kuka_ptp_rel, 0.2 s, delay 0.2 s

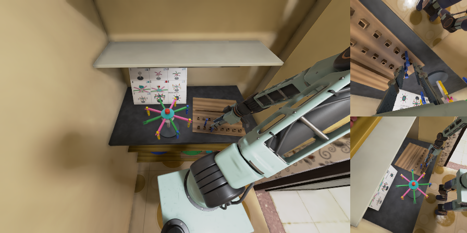R joints 81 38 33 124 9 26 -105, 352 -229 117, 29 28 -91, -70 72 0, 30. Torso joints 424. Camera -7 119 753, 59 -13 -80, -22 -98 0

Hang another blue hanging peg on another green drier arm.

PTP_REL {A1 -0.03, A2 0.32, A3 -0.13, A4 -0.09, A5 -0.11, A6 -0.18, A7 -0.08}
